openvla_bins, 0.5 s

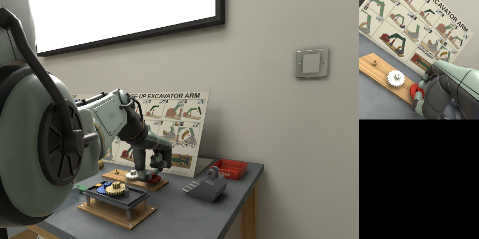R -75 171 645, 9 97 21, 51 -22 83, 5, tips 22 38 128, 24 70 130, 8 54 76, -13 51 67. Base. Camera 280, -3 -99 -14

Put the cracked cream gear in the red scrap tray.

118 80 103 128 128 128 36 128 123 129 127 137 129 128 127 137 128 126 138 128 128 128
